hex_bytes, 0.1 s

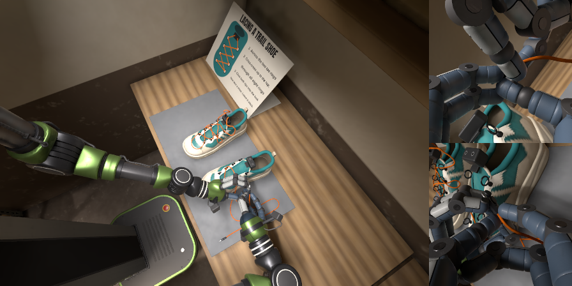R 111 661 104, 1 59 81, 72 56 -41, 0, tips 0 -8 145, 12 7 145, -12 -21 97. L 119 656 136, 96 -27 5, 27 85 -46, 0, tips 0 5 129, 12 -6 132, -12 -3 130. Base. Camera 800, 0 91 41, 100 0 0

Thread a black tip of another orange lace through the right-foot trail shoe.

800800800800800800FFF8008008008007E97F2800800800800800800800800800FF380083C8088007C78028007C3805800800800
